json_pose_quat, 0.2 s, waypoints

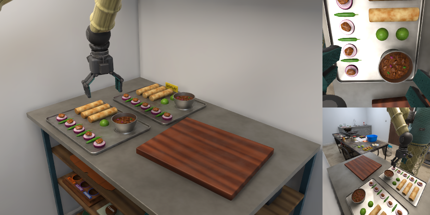R 708 -87 171, 0 0 -100, 85 -53 0, 112. Base. Camera -115 -866 639, 76 48 -43, 53 -85 0
{"arm": {"position": [0.708, -0.087, 0.171], "rotation": [0.000, 0.874, 0.486, -0.001], "gripper": 0.112}, "base": [0.000, 0.000, 0.000]}

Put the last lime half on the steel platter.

{"done": true}
